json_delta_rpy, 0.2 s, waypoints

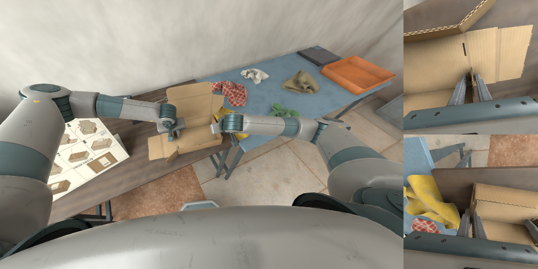R 560 -137 46, 51 8 -86, -17 99 0, 8. L 564 107 18, 25 4 -97, -17 99 0, 28. Base. Head -6 57. Camera 123 -7 678, 54 -5 -84, -10 -100 0

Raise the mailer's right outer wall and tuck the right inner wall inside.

{"right": {"position": {"x": -1.0, "y": 0.1, "z": -9.5}, "rotation": {"roll": -0.1, "pitch": 1.1, "yaw": -0.1}, "grip": 0.05}, "left": {"position": {"x": -3.5, "y": -1.2, "z": 16.6}, "rotation": {"roll": -0.4, "pitch": 1.1, "yaw": 0.0}}, "base": {"forward": 0.0, "left": 0.1, "turn_left": 0.0}}
